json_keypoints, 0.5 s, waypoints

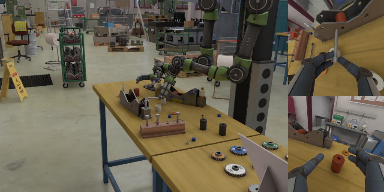R 496 -352 86, 95 26 -19, 31 -90 29, 61, tips 0 -39 145, 12 38 147, -12 38 147. L 479 -64 75, 59 38 -71, -12 -83 -55, 9, tips 0 13 145, 12 -13 146, -12 -14 146. Base. Camera 1155 1409 595, -34 -89 -30, -93 36 0
{"right": {"points": [382.6, -383.6, 109.3, 483.5, -315.5, 74.5, 508.6, -388.2, 98.2], "thumb": [0.0, -39.3, 145.2], "index": [11.5, 38.3, 146.6], "middle": [-11.5, 38.3, 146.6]}, "left": {"points": [407.7, -109.3, 160.0, 477.1, -75.7, 66.9, 480.6, -51.4, 82.8], "thumb": [0.0, 13.3, 144.6], "index": [11.5, -12.7, 146.0], "middle": [-11.5, -13.5, 145.8]}, "base": [0.0, 0.0, 0.000]}

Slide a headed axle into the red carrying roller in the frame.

{"right": {"points": [372.0, -378.6, 86.7, 481.7, -322.3, 57.8, 493.2, -402.3, 58.7], "thumb": [0.0, -39.5, 145.3], "index": [11.5, 38.7, 146.7], "middle": [-11.5, 38.7, 146.6]}, "left": {"points": [426.6, -132.2, 136.5, 489.7, -100.5, 38.9, 487.8, -81.9, 45.9], "thumb": [0.0, 1.7, 140.2], "index": [11.5, -2.3, 142.0], "middle": [-11.5, -3.6, 141.7]}, "base": [0.0, -0.1, 0.000]}
